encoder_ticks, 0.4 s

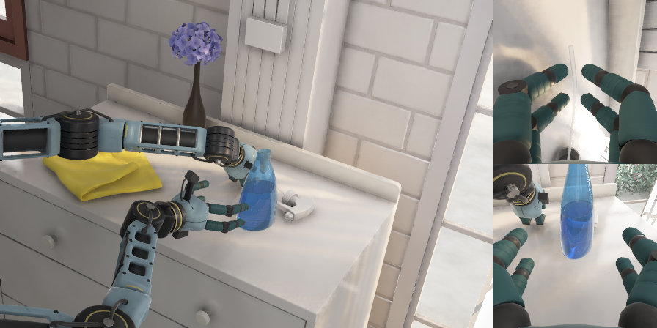R joints 74 11 -85 88 4 -45 165, 616 151 107, 81 54 -22, 55 -83 0, 96, tips 19 -56 131, 19 56 131, -19 56 131, -19 -56 131. L joints 81 24 -78 38 -146 63 58, 760 388 33, 56 50 -65, 58 32 75, 13, tips 19 14 131, 19 -14 131, -19 -14 132, -19 15 131. Torso joints 700. Camera 307 -937 862, 27 82 -50, 96 -26 9
2894,2168,1081,3049,2092,1536,3926,96,19,-56,131,19,56,131,-19,56,131,-19,-56,131,2970,2317,1159,2480,390,2769,2714,13,19,14,131,19,-14,131,-19,-14,132,-19,15,131,700

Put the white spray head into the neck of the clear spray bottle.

2894,2168,1081,3049,2092,1536,3926,96,19,-56,131,19,56,131,-19,56,131,-19,-56,131,2971,2316,1159,2481,390,2771,2714,0,19,7,131,19,-6,131,-19,-5,132,-19,7,131,700
